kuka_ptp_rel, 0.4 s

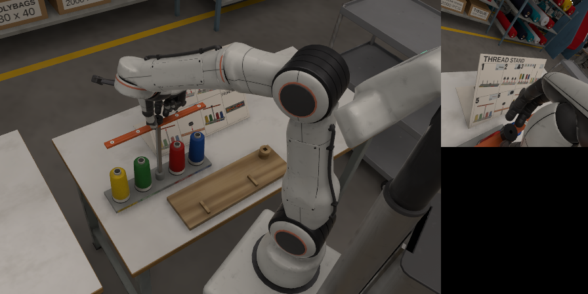R joints -3 6 115 -64 68 80, 571 -107 1060, 0 -3 -100, 31 -95 3, 36, tips 21 38 177, 34 95 178, 9 95 178, -14 57 94, -30 55 85. Torso joints 552. Base. Camera -16 523 1890, 34 -58 -74, -81 -58 8

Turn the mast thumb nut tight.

PTP_REL {A1 2.29, A2 -4.18, A3 4.82, A4 2.76, A5 -12.30, A6 -7.05}
GRIP(35.5)
